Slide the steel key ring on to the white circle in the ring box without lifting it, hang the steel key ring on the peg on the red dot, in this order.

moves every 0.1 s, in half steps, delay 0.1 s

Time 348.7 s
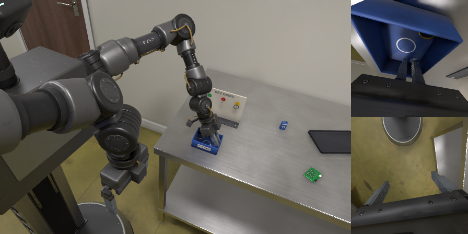C542 R483638330500600500548500588110e446543284 L565706434546586479541500591013e514597486

hold
hold
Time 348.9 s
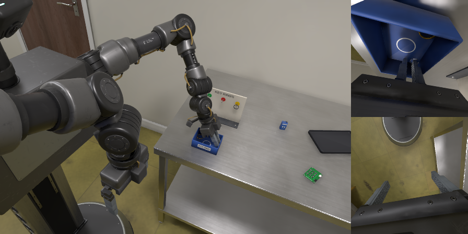C542 R483638330500600500548500588110e446543284 L565706434546586479541500591013e514597486

L498498500
L496498501
L487498498
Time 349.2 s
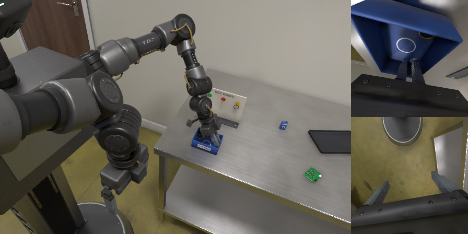C542 R483638330500600500548500588110e446543284 L565706434546587479541500591013e514597486

L477498496
L465498496
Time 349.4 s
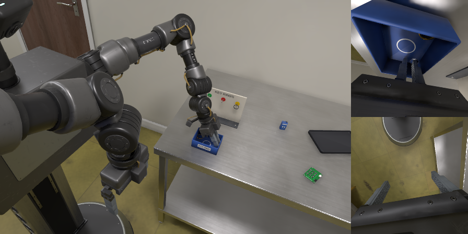C542 R483638330500600500548500588110e446543284 L564706434546587479541500591013e513598486

L457500496
L455502496
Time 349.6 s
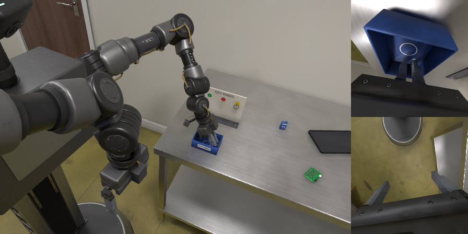C542 R483638330500600500548500588110e446543284 L561705434546586479541500591013e512598488

L458500495
L467500496
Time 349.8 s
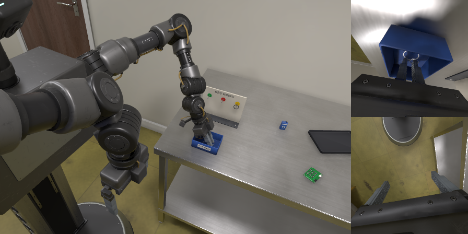C542 R483638330500600500548500588110e446543284 L556706433546586479541500591013e510599490

L475500496
L487498498
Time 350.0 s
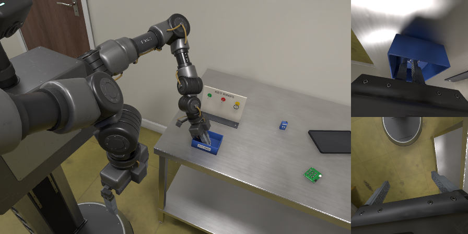C542 R483638330500600500548500588110e446543284 L552706433546586479541500591013e509600491

L498494498500500502500
L502492500504500511500
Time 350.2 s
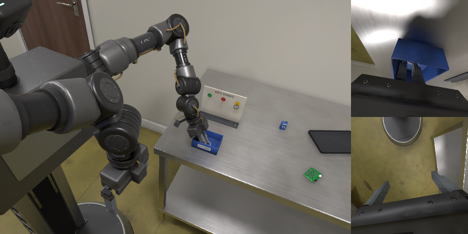C542 R483638330500600500548500588110e446543284 L551706433546587479541500591013e508600492

L502490502510500523500
L502490502516500530500
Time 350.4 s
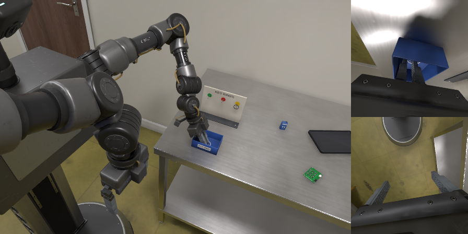C542 R483638330500600500548500588110e446543284 L551705433543588480541501591013e509598491

L502492502519500535523
L501498506519500537500
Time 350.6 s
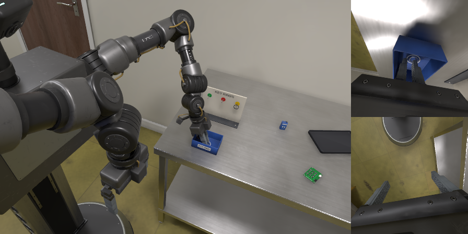C542 R483638330500600500548500588110e446543284 L551704433534593484541501591013e514593485

L502502510517500540500
L502508512517500538500
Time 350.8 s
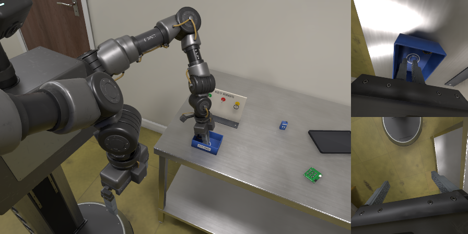C542 R483638330500600500548500588110e446543284 L551703433522597490541500591013e519588476

L504508509514500532500
L503506506509500519500
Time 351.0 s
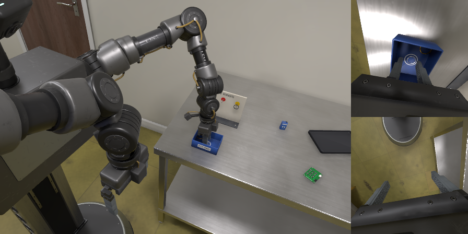C542 R483638330500600500548500588110e446543284 L551704435509600496541500591036e524585469

hold
hold
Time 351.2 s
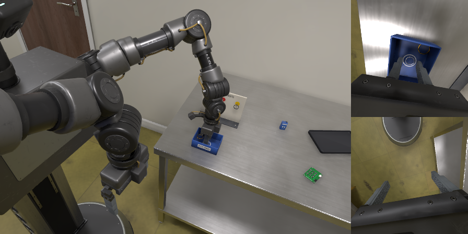C542 R483638330500600500548500588110e446543284 L552705435501600499541500591036e526585464

L498498500500500500500
hold
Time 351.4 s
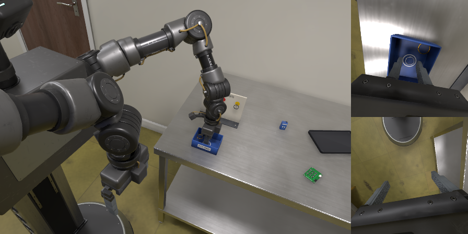C542 R483638330500600500548500588110e446543284 L552705435500600500541500591036e526585463

L500500500
L500504500
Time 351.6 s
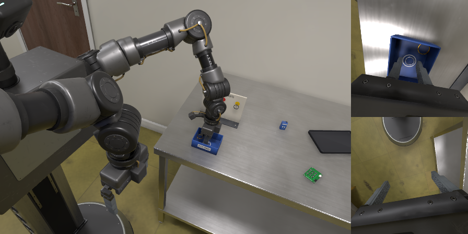C542 R483638330500600500548500588110e446543284 L552705435500600500541500591036e526585463

L500508502
L500510502
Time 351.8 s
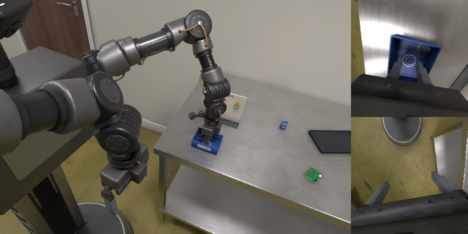C542 R483638330500600500548500588110e446543284 L552705435500600500541500591036e527585463

L500510500
hold
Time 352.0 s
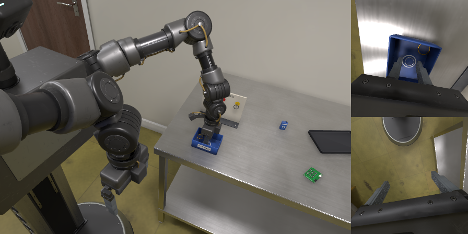C542 R483638330500600500548500588110e446543284 L552706436500600500541500591036e527586463

L500504500
hold
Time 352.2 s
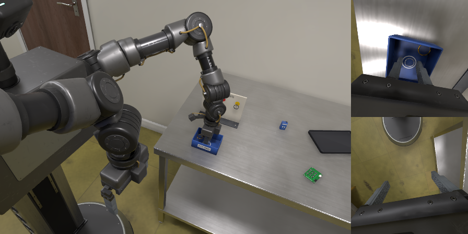C542 R483638330500600500548500588110e446543284 L552707436500600500541500591036e527587463

L498500500500500500483
hold
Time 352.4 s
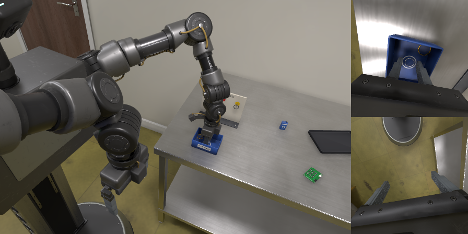C542 R483638330500600500548500588110e446543284 L552707436500600500541500591036e527587463

hold
hold
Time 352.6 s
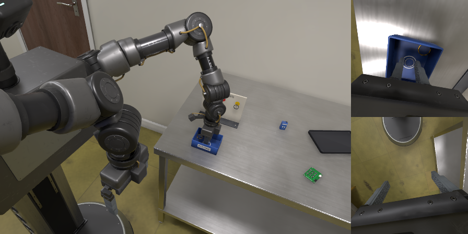C542 R483638330500600500548500588110e446543284 L552707436500600500541500591024e527587463

L500500500
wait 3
L500480502
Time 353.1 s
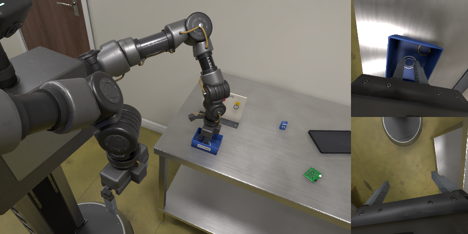C542 R483638330500600500548500588110e446543284 L552707436500600500541500591024e527587463

L503460504502502500500
L503448508508508497500
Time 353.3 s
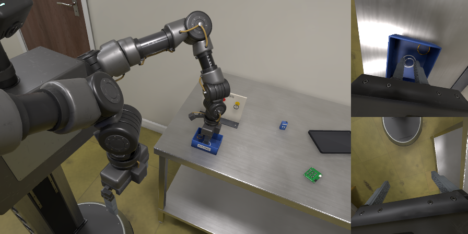C542 R483638330500600500548500588110e446543284 L552705436500600500541500591024e527586463

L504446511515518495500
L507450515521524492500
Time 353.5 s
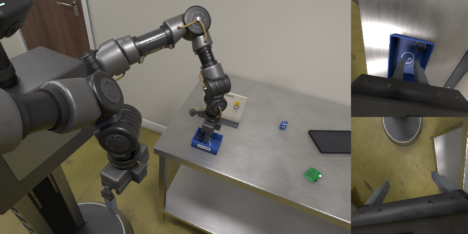C542 R483638330500600500548500588110e446543284 L552700437502600503544497590024e525582464

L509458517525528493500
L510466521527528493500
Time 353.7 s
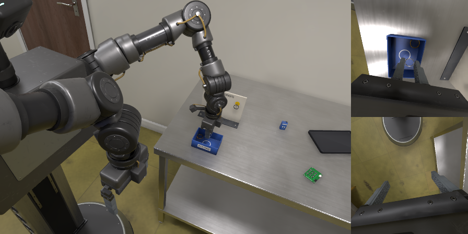C542 R483638330500600500548500588110e446543284 L553695438505599510552489585024e525578462

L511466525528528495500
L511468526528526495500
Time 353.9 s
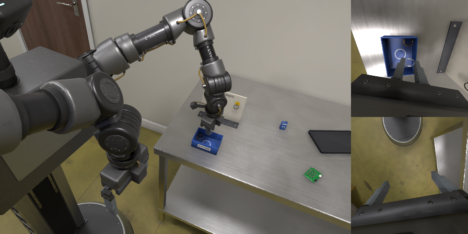C542 R483638330500600500548500588110e446543284 L554691441508598519560480578024e525574457

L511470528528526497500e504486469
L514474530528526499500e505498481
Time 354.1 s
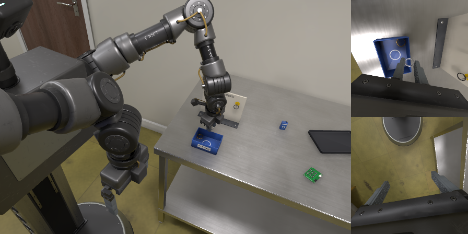C542 R483638330500600500548500588110e446543284 L555688443512595527566472570024e526571453

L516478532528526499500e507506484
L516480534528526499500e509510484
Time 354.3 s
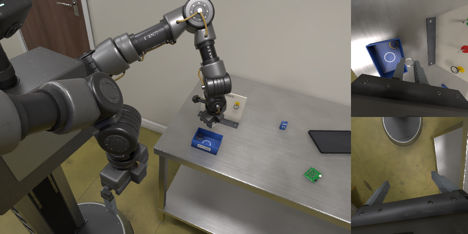C542 R483638330500600500548500588110e446543284 L557685446515592535572466560024e526571451

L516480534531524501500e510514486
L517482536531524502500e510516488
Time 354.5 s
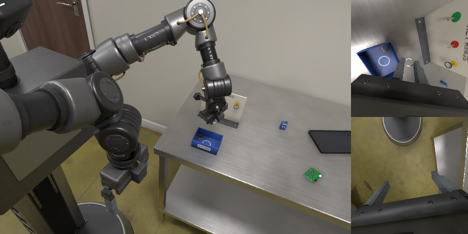C542 R483638330500600500548500588110e446543284 L558683450519589543577460549024e527571450

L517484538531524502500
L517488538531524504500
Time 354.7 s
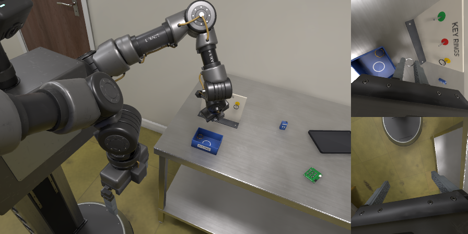C542 R483638330500600500548500588110e446543284 L560682454521584550581456538024e528573449

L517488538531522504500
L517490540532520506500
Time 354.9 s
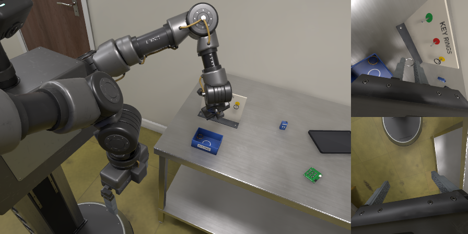C542 R483638330500600500548500588110e446543284 L562681458524578557585454526024e529574446

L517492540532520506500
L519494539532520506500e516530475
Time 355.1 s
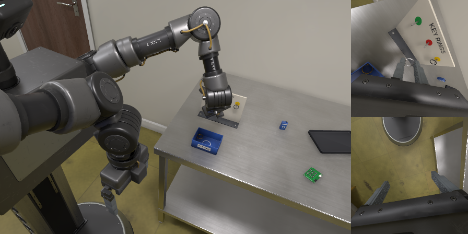C542 R483638330500600500548500588110e446543284 L564680462527572564588454516024e530575442

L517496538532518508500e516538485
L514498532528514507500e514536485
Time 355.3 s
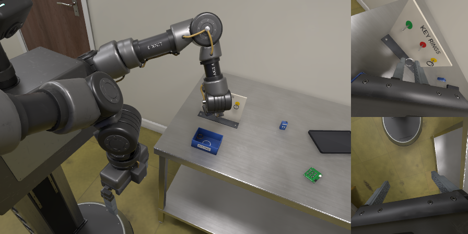C542 R483638330500600500548500588110e446543284 L565679465530566569589455504024e532577439

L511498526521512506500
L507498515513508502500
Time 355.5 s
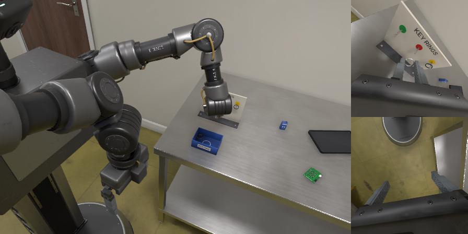C542 R483638330500600500548500588110e446543284 L567679469531560574591458496024e533581438

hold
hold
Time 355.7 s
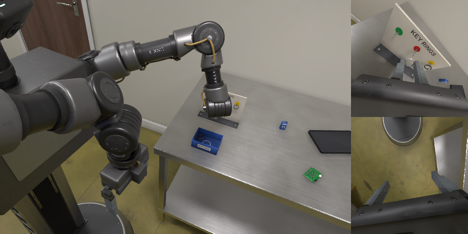C542 R483638330500600500548500588110e446543284 L567679470533557575591459492024e534583436

hold
L506498509500500502500
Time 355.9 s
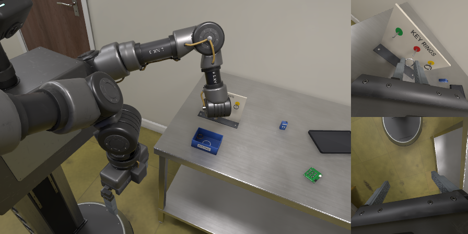C542 R483638330500600500548500588110e446543284 L567679470533557575591459492024e534583436

L510498521
L513498528
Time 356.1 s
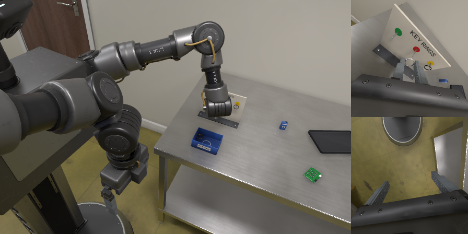C542 R483638330500600500548500588110e446543284 L568679471532557575591459492024e534583437

L514500530
L511502528
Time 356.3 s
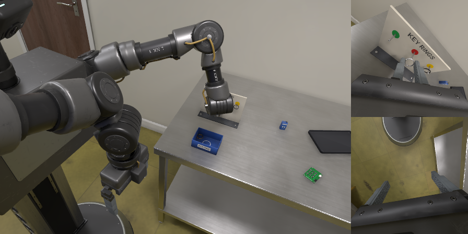C542 R483638330500600500548500588110e446543284 L569679474532558575591460492024e534583439

L510502521500502500500
L506504513
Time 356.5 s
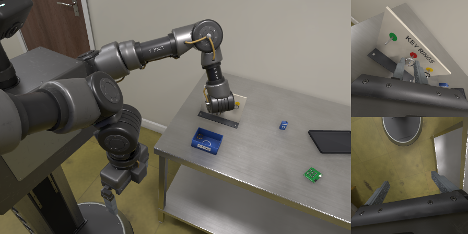C542 R483638330500600500548500588110e446543284 L571679477532558575591460492024e533583441

L503506508
hold
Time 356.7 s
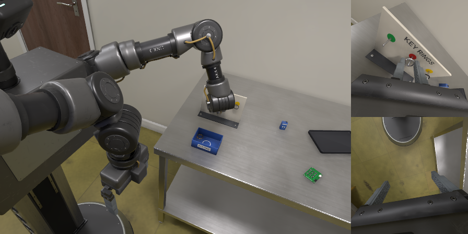C542 R483638330500600500548500588110e446543284 L571679478533558575591460491024e533583442

L500502500
hold
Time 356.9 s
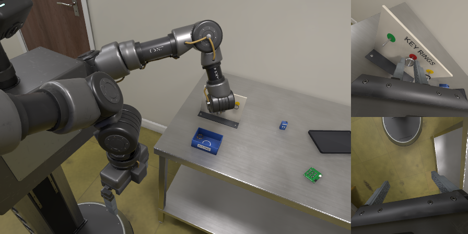C542 R483638330500600500548500588110e446543284 L571680478533558575591460491024e533584442

hold
hold
L500500500500500500518
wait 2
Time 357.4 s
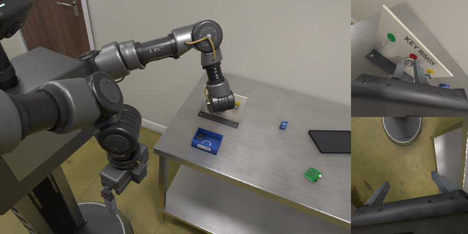C542 R483638330500600500548500588110e446543284 L571680478533558575591460491024e533584442

hold
hold
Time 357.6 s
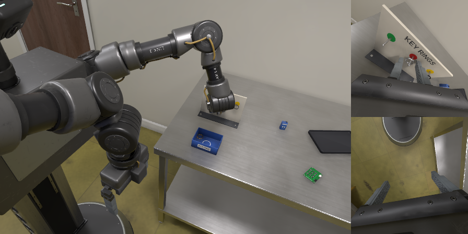C542 R483638330500600500548500588110e446543284 L571680478533558575591460491039e533584442

hold
L497498494
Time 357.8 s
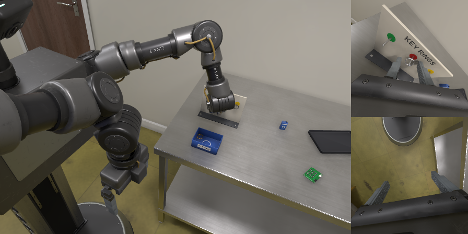C542 R483638330500600500548500588110e446543284 L571680478533558575591460491042e533584442

L491496483
L484486466
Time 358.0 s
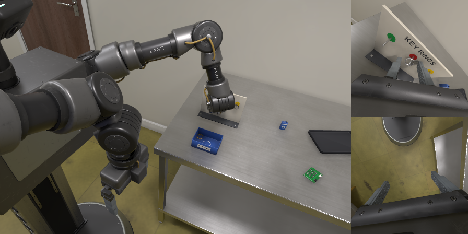C542 R483638330500600500548500588110e446543284 L571680478533558575591460491042e533584442

L476474445
L472460434500500500540
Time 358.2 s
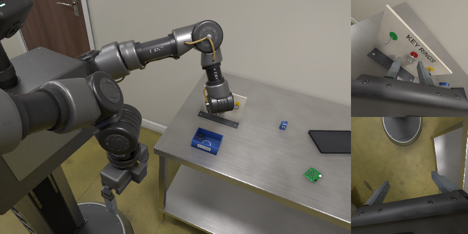C542 R483638330500600500548500588110e446543284 L570679475533558575591460491042e533583440

L470450436500500500540
L474444446500498500540
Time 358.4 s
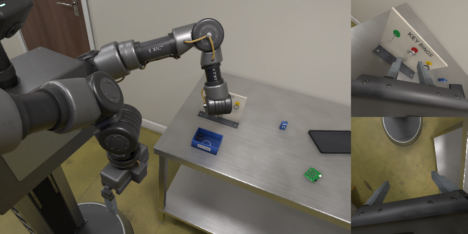C542 R483638330500600500548500588110e446543284 L567676469533558575591460491046e533580436

L478448459500498500540e488464488
L487462472500500500535e492480499
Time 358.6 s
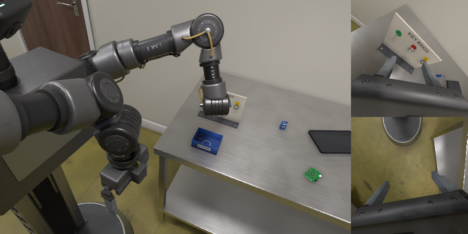C542 R483638330500600500548500588110e446543284 L564670463533558575591459491075e532575433

L494482487e496492503
hold
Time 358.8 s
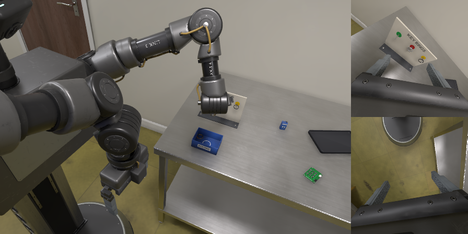C542 R483638330500600500548500588110e446543284 L563665459533558575591459491104e531572433

hold
hold
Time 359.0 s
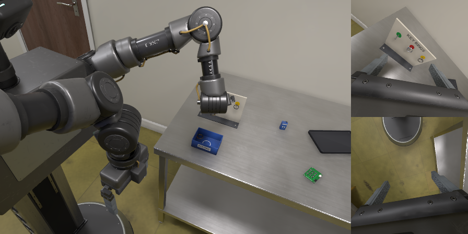C542 R483638330500600500548500588110e446543284 L563665459533558575591459491110e531572433

hold
hold
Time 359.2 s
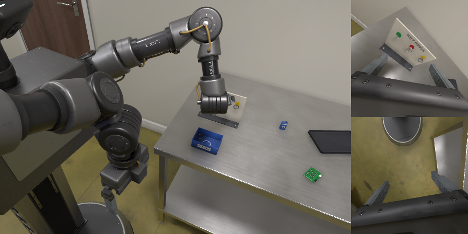C542 R483638330500600500548500588110e446543284 L563665459533558575591459491110e531572433

hold
hold
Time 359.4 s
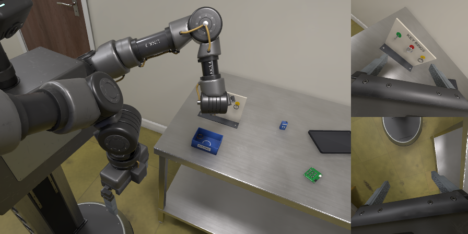C542 R483638330500600500548500588110e446543284 L563665459533558575591459491110e531572433

hold
hold
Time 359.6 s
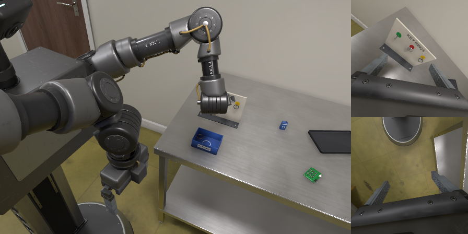C542 R483638330500600500548500588110e446543284 L563665459533558575591459491110e531572433

hold
hold
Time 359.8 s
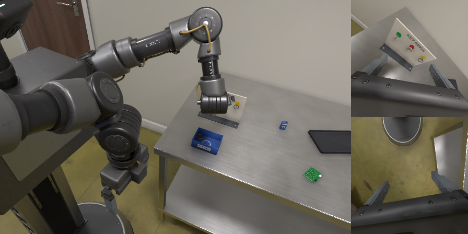C542 R483638330500600500548500588110e446543284 L563665459533558575591459491110e531572433

hold
hold
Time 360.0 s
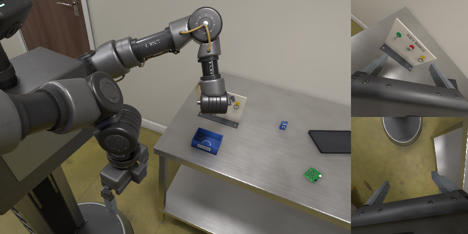C542 R483638330500600500548500588110e446543284 L563665459533558575591459491110e531572433

hold
hold
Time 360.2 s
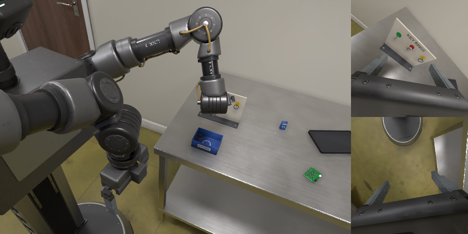C542 R483638330500600500548500588110e446543284 L563665459533558575591459491110e531572433

hold
hold
